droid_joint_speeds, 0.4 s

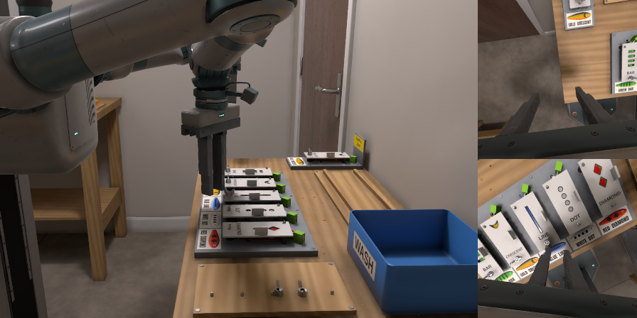R joints 110 26 -108 134 -83 72 -37, 405 -79 46, 1 0 -100, -62 -79 0, 27. L joints 93 63 -73 128 104 -105 68, 449 325 135, 0 0 -100, 2 -100 0, 80. Torso joints 624. Base. Camera 427 -908 350, 3 96 -28, 100 -4 0

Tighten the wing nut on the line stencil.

[-0.04, 0.03, 0.01, -0.17, 0.02, 0.04, -0.43, 0.79, 0.00, 0.00, 0.00, 0.00, 0.00, 0.00, 0.00, 0.37, 0.000, 0.000, 0.000, 0.000]
